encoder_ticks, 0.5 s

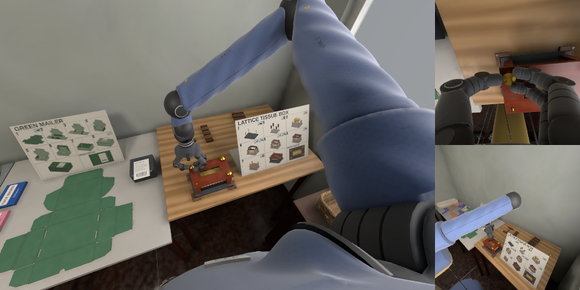R joints 105 23 -122 122 -60 -1 -76, 591 -58 926, -1 0 -100, -17 -99 0, 13, tips 0 -19 158, 15 18 159, -15 15 159. Torso joints 774. Base. Head -19 48. Camera 132 -30 1588, 63 -22 -75, -33 -94 0
3242,2313,655,3436,1360,2032,1184,13,0,-19,158,15,18,159,-15,15,159,774,0,0,2048,1828,2593

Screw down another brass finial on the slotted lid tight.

3210,2334,699,3434,1316,2015,1803,0,0,-14,156,15,14,158,-15,11,158,774,0,0,2048,1828,2593
